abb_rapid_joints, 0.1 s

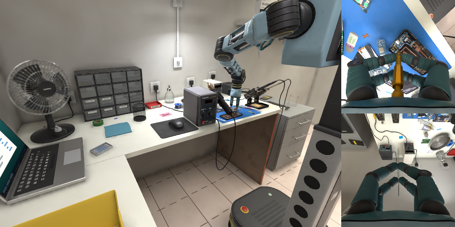R joints 117 68 -101 133 75 -78 -24, 473 -219 1169, 57 0 -82, 0 100 0, 0, tips 19 -7 130, 19 6 130, -19 9 130, -19 -7 131. L joints 71 3 -115 67 -99 60 -157, 440 -13 794, 0 0 -100, -67 74 0, 5, tips 19 11 109, 19 -10 109, -19 -6 108, -19 6 107. Torso joints 784. Base. Camera -331 857 1214, 82 -42 -39, -46 -89 -2
T_ROB_R: MoveAbsJ [116.9,68.0,-101.4,132.7,74.7,-78.3,-23.5], vmax, fine, tool0;
T_ROB_R: g_MoveTo 0.0;
T_ROB_R: Set_thumb [18.5,-7.0,130.5];
T_ROB_R: Set_index [18.6,6.2,130.4];
T_ROB_R: Set_middle [-18.6,8.6,130.5];
T_ROB_R: Set_ring [-18.6,-7.1,130.6];
T_ROB_L: MoveAbsJ [71.4,2.9,-114.8,67.2,-98.8,59.6,-157.2], vmax, fine, tool0;
T_ROB_L: g_MoveTo 4.9;
T_ROB_L: Set_thumb [18.6,10.9,108.9];
T_ROB_L: Set_index [18.6,-10.2,109.2];
T_ROB_L: Set_middle [-18.6,-5.7,107.8];
T_ROB_L: Set_ring [-18.6,6.0,107.5];
Set_torso [783.8];
Set_base [0.0,0.0,0.0];

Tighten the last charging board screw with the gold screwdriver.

T_ROB_R: MoveAbsJ [116.9,68.0,-101.4,132.8,74.7,-78.3,-23.5], vmax, fine, tool0;
T_ROB_R: Set_thumb [18.5,-4.6,129.0];
T_ROB_R: Set_index [18.6,3.1,129.3];
T_ROB_R: Set_middle [-18.6,4.5,128.7];
T_ROB_R: Set_ring [-18.6,-3.0,128.8];
T_ROB_L: MoveAbsJ [70.5,-0.2,-113.4,60.1,-96.7,60.6,-161.9], vmax, fine, tool0;
T_ROB_L: g_MoveTo 0.0;
T_ROB_L: Set_thumb [18.6,9.8,107.8];
T_ROB_L: Set_index [18.6,-8.0,107.0];
T_ROB_L: Set_middle [-18.6,-4.7,107.7];
T_ROB_L: Set_ring [-18.6,4.9,107.4];
